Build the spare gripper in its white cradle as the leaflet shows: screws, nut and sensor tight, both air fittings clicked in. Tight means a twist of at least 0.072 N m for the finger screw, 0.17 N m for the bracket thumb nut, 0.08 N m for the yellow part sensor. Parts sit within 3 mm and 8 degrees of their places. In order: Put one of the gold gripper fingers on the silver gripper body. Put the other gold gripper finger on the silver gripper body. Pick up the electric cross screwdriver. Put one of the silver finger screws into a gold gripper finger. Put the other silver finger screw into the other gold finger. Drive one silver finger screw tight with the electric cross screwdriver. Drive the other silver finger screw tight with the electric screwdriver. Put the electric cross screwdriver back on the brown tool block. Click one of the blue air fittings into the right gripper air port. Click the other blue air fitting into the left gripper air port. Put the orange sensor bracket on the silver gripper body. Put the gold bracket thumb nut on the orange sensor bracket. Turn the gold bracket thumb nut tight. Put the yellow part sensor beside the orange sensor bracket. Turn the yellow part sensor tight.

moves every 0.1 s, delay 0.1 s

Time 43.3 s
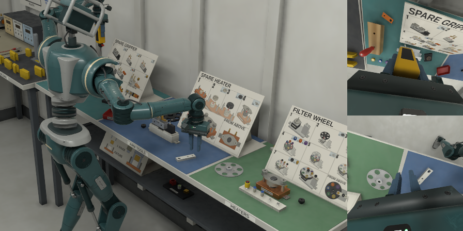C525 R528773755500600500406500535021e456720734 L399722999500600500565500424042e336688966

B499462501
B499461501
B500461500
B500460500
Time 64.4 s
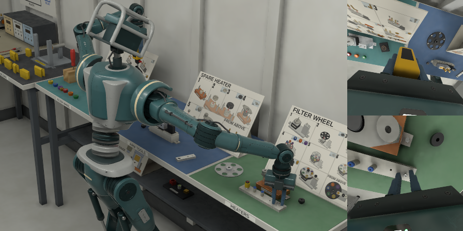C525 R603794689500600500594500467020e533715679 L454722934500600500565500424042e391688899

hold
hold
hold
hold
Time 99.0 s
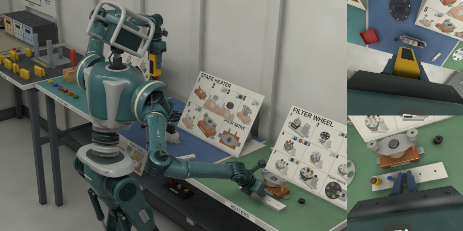C525 R591791705554571546565500424012e489737667 L478716860500600500568500427042e411668891

R500487500 L483501545e471518511
R500484500 L481501548500501500500e471520510
R500481500 L481502549e473521508
R499479500498499502500 L481501549e476520506
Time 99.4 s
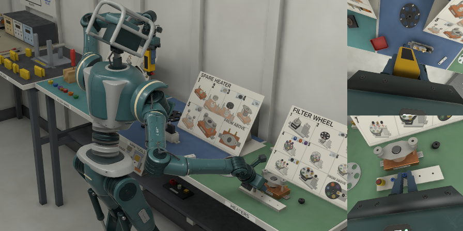C525 R591784705554571545565500424012e488735666 L471717879500600500568500426042e399676896

R499479499496500505500 L481501549500501501500e478519505
R499480498493500509500 L481501550e481517504
R498482498491500512500 L481502549501501500500e483515502
R497483498488500514500 L481501549e486513501
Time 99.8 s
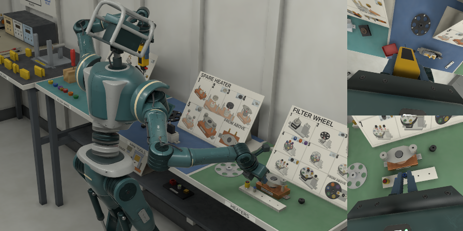C525 R590775704544581538565500424012e493726664 L462718901500600499567500426042e390684897

R496483497486500516500 L481501549e490511501
R496483496485500517500 L481501549500501500500e493509501
R496483496486500518500 L482501549e496506501
R496482496486500518500 L481501549501501500500
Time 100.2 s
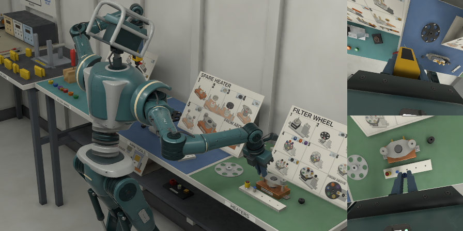C525 R588767703518597517565501424012e506717666 L452719925500600499566499425042e387688898

R496482497486500517500 L481501549
R496485497488500514500 L481501550501501500500
R497490498491500510500 L483501548
R499495498 L487500538
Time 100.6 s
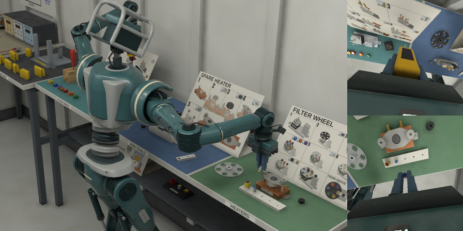C525 R586761702501600501565501424011e518713670 L444720943500600499565499424042e389689899

R500498499499500501500 L491499527
L495498514
L499498504501501500500
hold
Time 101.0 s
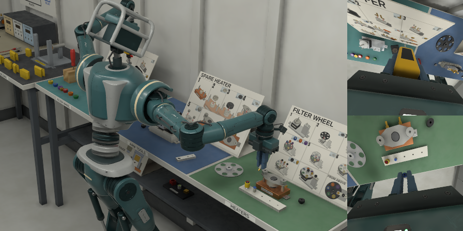C525 R586761702500600500565500424011e519713671 L441720951499600500565500424042e392689900

L501498500
hold
hold
B500502500
B500505500
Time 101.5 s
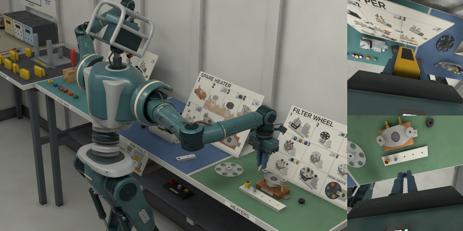C525 R586761702500600500565500424011e518713671 L441720951499600500565500424042e392689900

B500509500
B500513500
B500517500
B500520500
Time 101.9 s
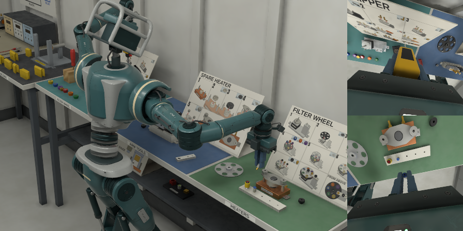C525 R584761705500600501565501424011e515713675 L439720954499600500565500424042e389689904

B500523500
B500526500
B500528500
B500531500
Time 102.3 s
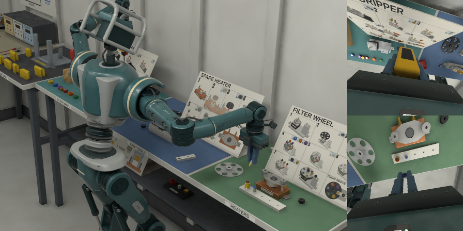C525 R576761715500600500565500424011e508713683 L431720964499600500565500424042e381689913

B500533500
B500534500
B500536500
B500537500
